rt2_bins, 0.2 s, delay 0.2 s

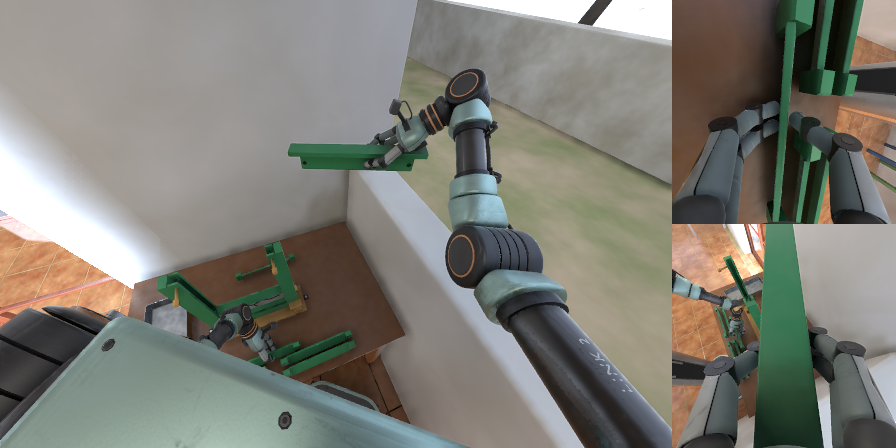R 620 88 648, -15 73 -66, 98 21 1, 14, tips 0 -15 145, 12 16 146, -12 16 146. L 214 308 13, -20 -41 -89, -70 -58 42, 10, tips 0 14 145, 12 -12 147, -12 -13 147. Base. Head 17 50. Camera 128 24 980, 61 19 -77, 29 -96 0

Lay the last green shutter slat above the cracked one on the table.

0 128 128 128 128 128 128 255 128 128 128 128 128 128 128 128 128 137 134 150 128 129 127 207 128 128 128 128 128 128 128 129 127 128 128 128 128 128
